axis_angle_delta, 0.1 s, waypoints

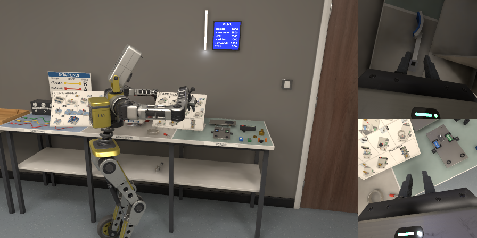R 560 -51 1081, 51 43 -75, 64 -76 0, 26. L 573 462 919, 42 -27 -86, -54 -84 0, 34. Base. Camera -320 -1770 1591, 40 87 -29, 91 -41 1

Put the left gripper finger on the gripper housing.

right position: 0.0 -0.1 0.0; rotation: 0.17 -0.21 -0.96 0.4
left position: 0.0 0.0 -0.2; rotation: -0.09 -0.82 0.57 0.1
base: -0.1 0.0 0.0
